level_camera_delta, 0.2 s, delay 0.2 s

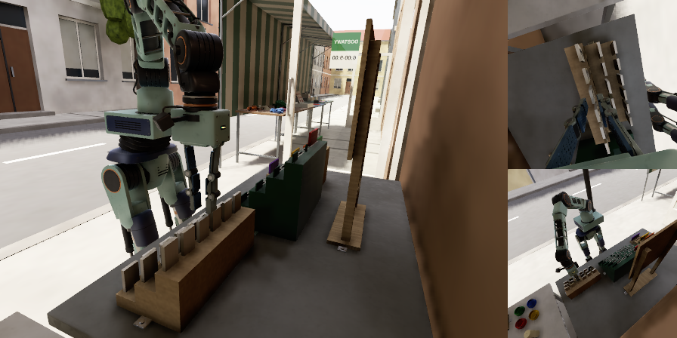R -93 230 534, 2 100 0, -91 2 41, 24. Base. Camera 422, 1 29 96, 100 -4 0

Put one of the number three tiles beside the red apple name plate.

R500510498500500501500 B500500500
